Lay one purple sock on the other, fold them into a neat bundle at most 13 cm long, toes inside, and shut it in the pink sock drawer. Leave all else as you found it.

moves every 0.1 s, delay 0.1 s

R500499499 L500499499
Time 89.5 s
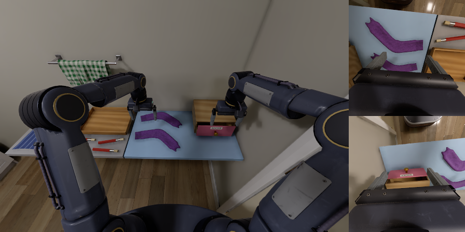C545 R558622354500600500400500503110e573541279 L458632373500600500400500503110e435549301

B503504500
B511514500
B519525500
B522530500
B518525501
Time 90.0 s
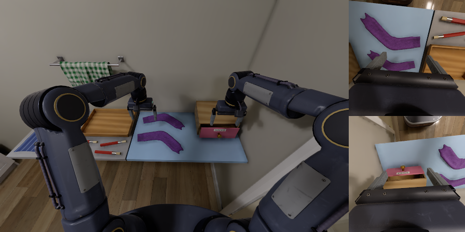C545 R558622354500600500400500503110e574541279 L458632373500600500400500503110e436550301

hold
hold
hold
hold
hold
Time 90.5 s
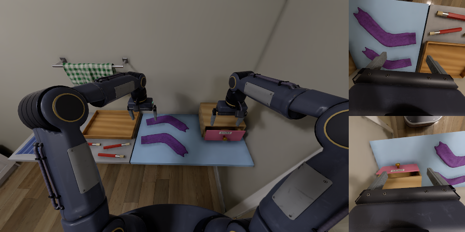C545 R558622354500600500400500503110e572541280 L458632373500600500400500503110e434549302

hold
hold
hold
R493501505500504500460 L500500505501499500460
R484504512501508500460 L499500513501497500460
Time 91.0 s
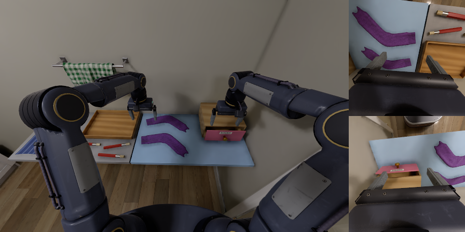C545 R558622354500600500400500503110e572541279 L458632373500600500400500503110e435549302

R474507519501511499460 L498502521501495500460
R469508524501512499500 L498502526501495500500
R463509528502512499500 L498504530502495500460
R461510529502513500460 L499506531502495500460
R459510530502513500460 L499510531502495500460
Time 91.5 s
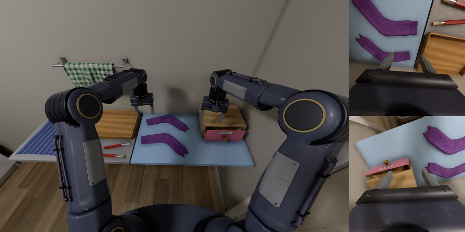C545 R543626366502600502403501524075e565545291 L457634386500600502400500495064e438556309

R459511531502513500460 L499514530501495500469
R460513531502513499460 L499519527502494500500
R462516530502513499464 L499523523502494501500
R464523528502513500500 L499527519502495501500
R470530525502513500500 L499529515502495500500
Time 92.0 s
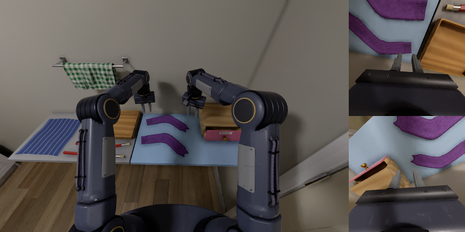C545 R522633382503600503411501546028e549555307 L457644400499600504401499485026e443568321

R477538521502513500500 L500531510502495500500
R483543516502512500500 L500532506502495500500
R490548512502511500500 L501533504501495500500
R496548508501509500500 L500532503501496500500
R500543505501505500500 L501528502
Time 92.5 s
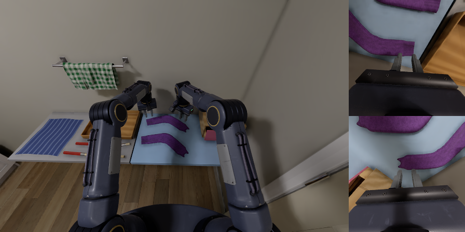C545 R512656392505600505424501565026e537571318 L457661405499600506403500476026e445578327

R501536502 L501523501
R501525501 L500516501
R500518500 L500512500
R500509500
hold
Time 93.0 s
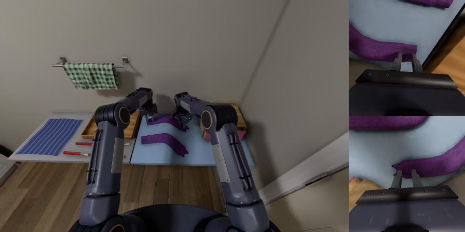C545 R512671393505600505426500567026e535579323 L457671406498600506403500475026e445584329

L500499499
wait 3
R501498499 L501498498
hold
R501498498 L501498498
hold
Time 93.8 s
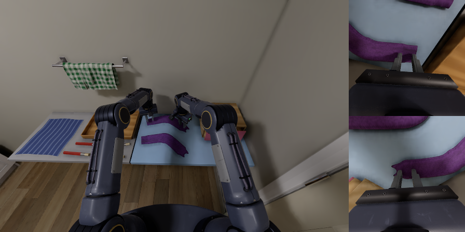C545 R512671393505600505425500567026e535580323 L457671406498600507403500475026e445584329

hold
hold
R500503500 L500503499
R500509500 L500509500
R500513500 L500513500
R500511500 L500511499
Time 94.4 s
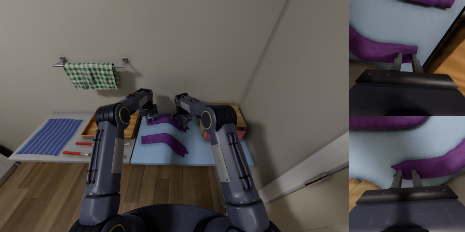C545 R512673393505600505425500567026e535581324 L457674406498600506403500475026e445586330

R501508499 L500507499
R501505499 L500505499
R500504500500500500490 L501505499500500500490
R498504501499500500490 L504504500500500500490
R496503503500500500490 L506503500500500500490
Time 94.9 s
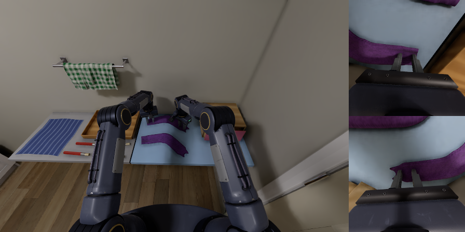C545 R512675394505600506426500567026e534583325 L457675407498600507403500475026e445587331

R495503503 L508503500
R496502502 L507503500500500500490
R498502500499500500492 L504502499500500500492
R499502499500500500492 L502502499500500500492
R500502499500500500492 L501502498500500500493
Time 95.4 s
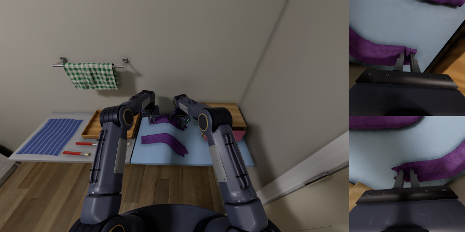C545 R510675396505600505426500567016e533585325 L459675407498600507403500475014e447588331

R500502499500500500493
L500502498500500500495
hold
R501502498500500499495
hold
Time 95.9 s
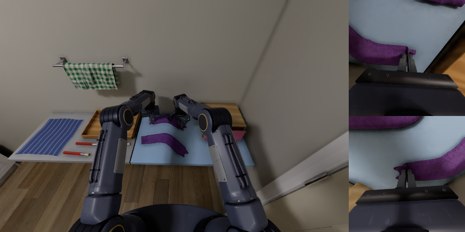C545 R510675396504600505426500567004e533585325 L459675407498600507403500475004e447587331

hold
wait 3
R500493497 L500494497
R500483494 L500484495
R500469490500501501500 L500471491499501500500
R500463483499502501500 L500464486
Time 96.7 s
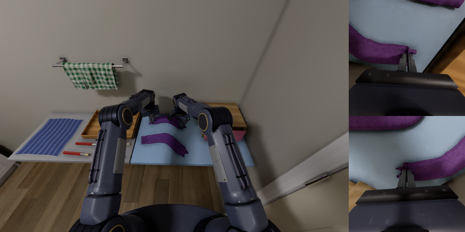C545 R510672395505600505426500567002e533582324 L459673406498600507403500475004e447585330

R498469471499502501500 L500468475499502499500
R497480458498502501500 L499477463498503499500
R497490451498502501500 L499488456498503499500
R497496448498503501500 L499496452498502500500
R497500449499503501500 L498501452497502500500
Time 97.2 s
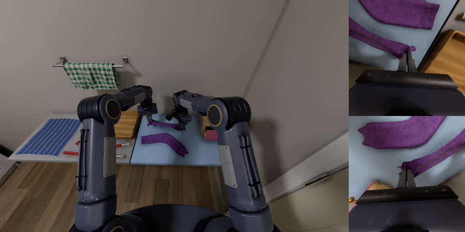C545 R509660378503600503428500569002e536564313 L459660392499600505402500479004e442567320

R497503449498503502500 L498503453497503500500
R497513456498502502500 L498514461498503499500
R498524465498502501500 L499525471498502499500
R498530478499502501500 L498530482498502500500
R498528488499502501500 L498527489498502500500
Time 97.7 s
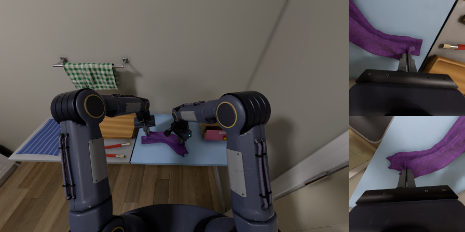C545 R507665356501600501431500573002e537554305 L458665371500600501401500483004e439558312

R498522492 L498521493
R498514494 L498513495
R499507496 L500506496
hold
hold
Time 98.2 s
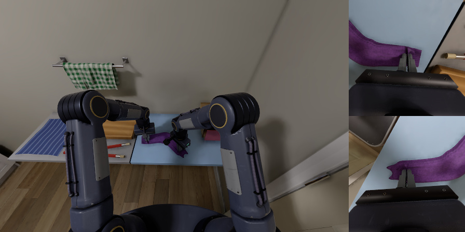C545 R506675352500600500433500574002e534557307 L457675368500600500401500484004e439561315

L500501499
R500499499500500500500 L500499499500500500500
hold
hold
hold
L500499499
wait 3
R500499499500500500514 L501500499500500500513
R501500499
R501501499 L500501499
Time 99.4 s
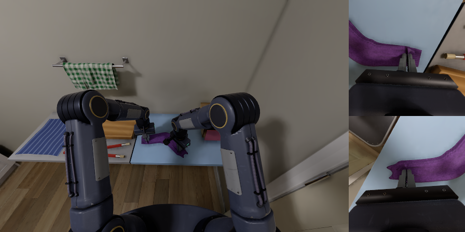C545 R506674351500600500433500574002e534557307 L457674368500600500401500484004e439561314

hold
hold
hold
R500501499500500500516 L500500499500500500516
R501501498 L499500499
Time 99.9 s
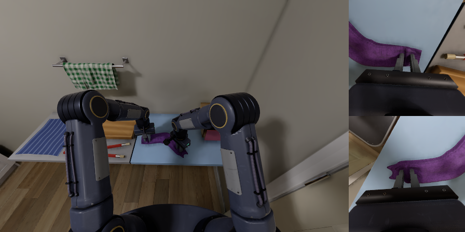C545 R506675351500600500433500574023e534557307 L457675368500600499401500484023e439561315

R503500496 L497500499
R504500495 L495500498
R505500494 L494500498
R505500494 L494500498
R504500495 L495500499500500500497
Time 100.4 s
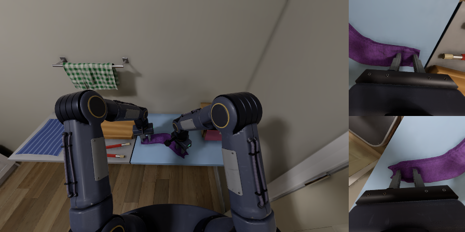C545 R508675350500600500433500574032e535556307 L455675367500600499401500485032e437561314

R503498497 L496497499500500500509
R502494498500500500526 L498493499500500500526
R503491498501500501500 L500491500501500499500
R506492497502501502500 L500492501501500497500
R508494496503501503500 L499494502501500496500
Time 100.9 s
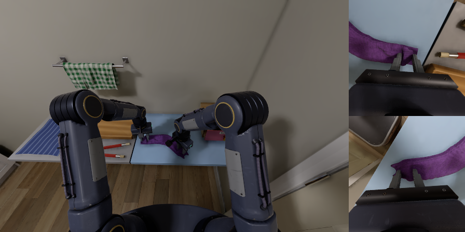C545 R509672348499600501433499574032e537555305 L453672367502600500401502484035e436560313

R507495496504500504500 L499495502501500495500
R505497497 L500496501501500496500
L500498500501500498500
hold
hold
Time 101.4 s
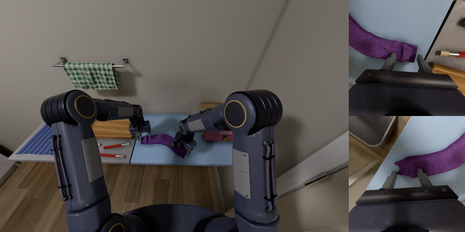C545 R512671347495600505433493574058e541552302 L453671368508600501402508485058e432559312

hold
R500503497501500501500 L501503498
R499510495 L501510496
R499514495 L501514496
R499512498 L500513497
R500508499 L500509498
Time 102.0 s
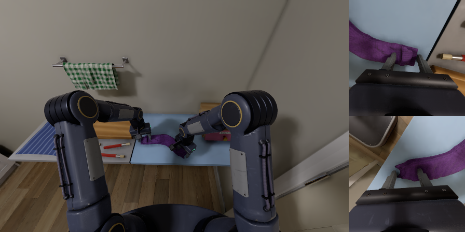C545 R511675346494600506433492574058e540553304 L453675367508600501402508485058e432561313

R500507499500500500486 L500507498500500500485
R499505501 L502506499
R497503503500500501471 L505504499499500499471
R495502505 L508503500
R495502505501500501460 L511502500500500498460
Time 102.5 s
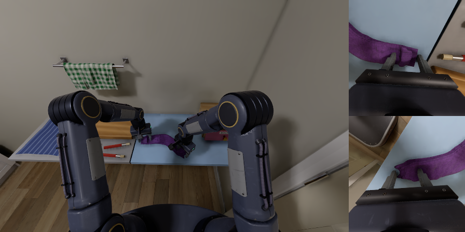C545 R510675348495600505433493574053e539554305 L453675368506600501401506484058e433561315

R495501505501500501469 L512501500501501498465
R495501505500500501490 L508500499500500499465
R496501504500500500491 L507501499
R495501504500500500493 L507501500500500500500
R496501503500500500493 L507501500
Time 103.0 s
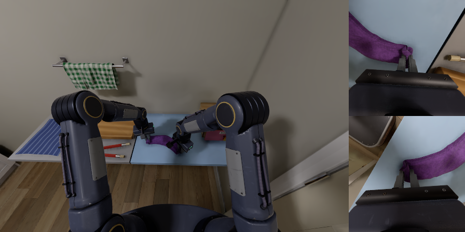C545 R508675350494600506433492574015e538555306 L458675368508600501402508485006e435562315

R499501502500500500493
hold
R501502499
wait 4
R500495500499498499500 L501501499500500496500
R498488501499496499500 L501500499501500491500
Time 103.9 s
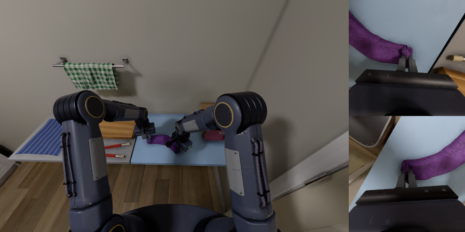C545 R507675351494600506433491574007e537555306 L459675369508600501401508485006e436562315

R493480504499494499500 L500499498502500487500
R489476507499492499500 L500498498502500486500
R484475512499492498500 L500497499502500485500
R479478515499492498500 L500497500503500485500
R474485517499492499500 L500497500503499486500
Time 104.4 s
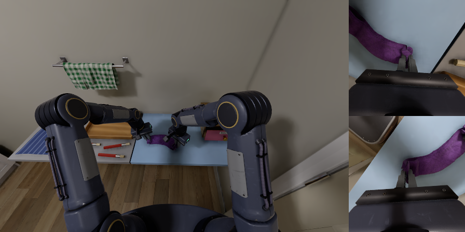C545 R502666354496600504425494566007e537554304 L459675368528596504405529485006e422564313

R472492519499492499500 L500497499502499488500
R473502519499492499500 L501498499501500493500
R475510518499492498500
R481516514499492499500
R487519509499492499500
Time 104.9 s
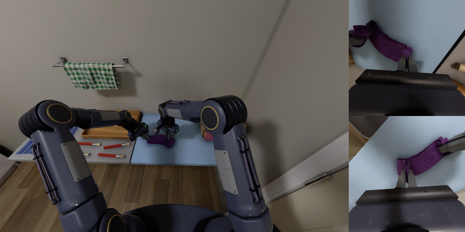C545 R488664364499600501416498554007e529562310 L459674368544590507411544486006e413568310

R493518505500493499500
R496515502500494499524
R499508501
hold
hold
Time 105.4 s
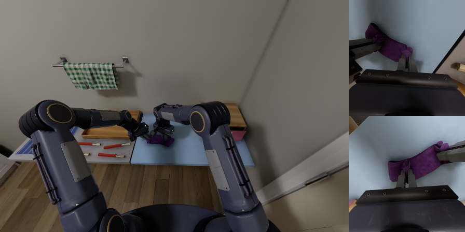C545 R484672367501600500411501545007e524571315 L459674368543590507411544486006e413568310

hold
hold
hold
R500498499
R499497500
hold
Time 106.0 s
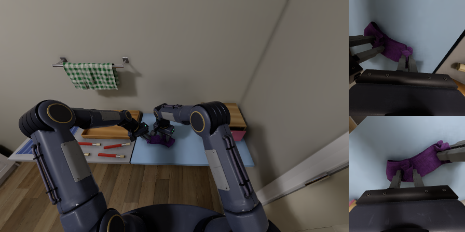C545 R484672367500600500411500545031e524570315 L459674368543590507411544486006e413568310

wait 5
R501500499
hold
hold
hold
R501499499
R501493499
R501483499
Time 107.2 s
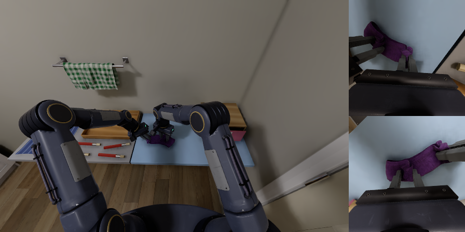C545 R484671368500600500411501545031e524570315 L459674368543590507411544486006e413568310

R507473498
R518467496
R532469493500498500500
R546477490500496500500
R553485488500494500519
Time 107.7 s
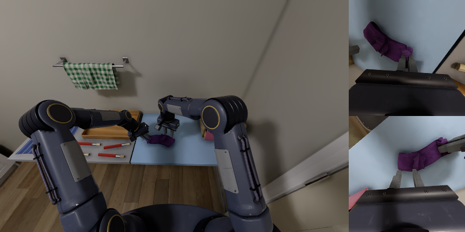C545 R493658366500600500410500543031e531562310 L459674368543590507411544486006e413568310

R557488488500492500500
R557489488501491500500
R556489488501491500500
R558490489500491499500
R558493491500491499500
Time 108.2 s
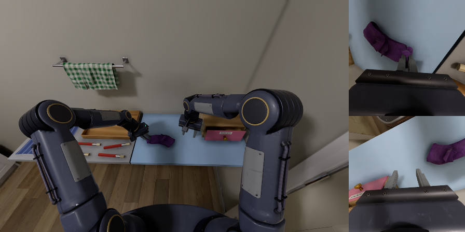C545 R522652360500600501404499529050e550550302 L459674368543590507411544486006e413568310

R558497495501491499500
R557500498501491500500
R557502501500491500500
R558503502500491500500
R552504502501491499500
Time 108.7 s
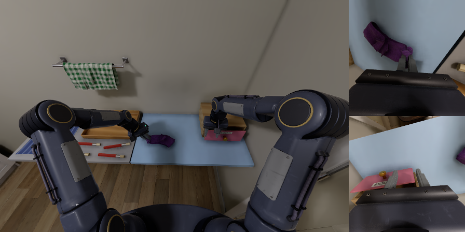C545 R552651359500600502401499513050e567548295 L459674368543590507411544486006e413568311

R545504502501492499500
R533505503501495500500
R522506504500498500500
R512506504
hold
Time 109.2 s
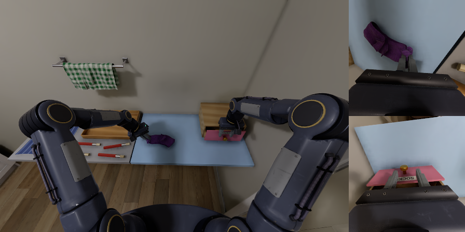C545 R570654361500600503400500503050e576550294 L459674368543590507411544486006e412568311

hold
hold
R500499499
hold
hold
R499499499
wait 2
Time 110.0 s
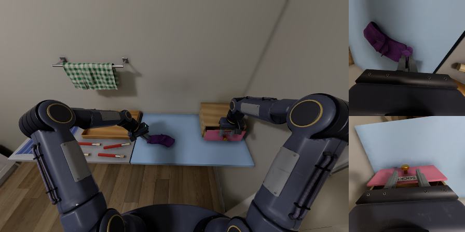C545 R571655361500600503400500503050e576551295 L459674368543590507411544486006e412568310

hold
R502511497 L501494499501502504500
R503523496501500500500e506509508 L503489499501505510500
R504526496501499500500 L507483498502507514500
R503520497501499500460 L510480498502508516500
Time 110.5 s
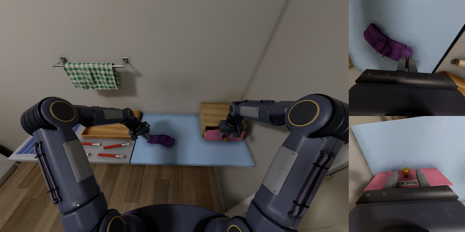C545 R572661360500600503400500503050e577552297 L460671368535593506407536490006e416565310

R501510498501500500460 L513479498502508516500
R500503498500500500460 L517480498502509517500
R500500498500500500460 L521483497502509517500
R500499499500500500471 L524486497502508517500
L525491497502508517500
